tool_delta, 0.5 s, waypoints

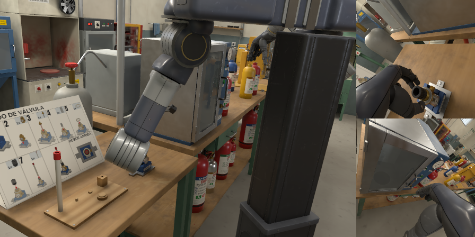R 366 142 1316, 0 100 0, -36 0 93, 96, tips 15 -12 123, 21 106 124, 4 106 125, -13 107 122, -28 104 102. L -111 480 1071, 0 100 0, 43 0 -90, 36, tips 15 -21 124, 24 -72 125, 6 -72 125, -10 -40 66, -22 -39 59. Base. Camera 596, 2 32 95, 100 -8 0

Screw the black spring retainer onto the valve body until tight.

R499499500500500500500 L503500500500500500486t500493500i500507500m501509500r500501499l500500500
